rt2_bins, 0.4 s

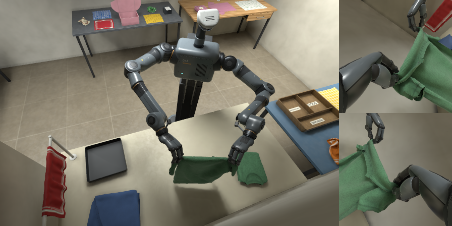R 760 -12 440, 54 25 -80, 41 76 51, 0, tips 18 47 120, 25 62 125, 6 60 124, -13 54 121. L 710 270 444, 60 -5 -80, -64 57 -52, 0, tips 16 -46 120, 25 -59 125, 6 -59 125, -13 -53 121. Base. Camera 1076 -12 1252, -58 -9 -81, -20 98 4

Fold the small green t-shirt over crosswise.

0 118 123 130 113 137 157 255 128 128 128 128 128 128 128 128 128 128 128 128 117 127 129 140 143 97 255 128 128 128 128 128 128 128 128 128 128 128 128 128 128 128
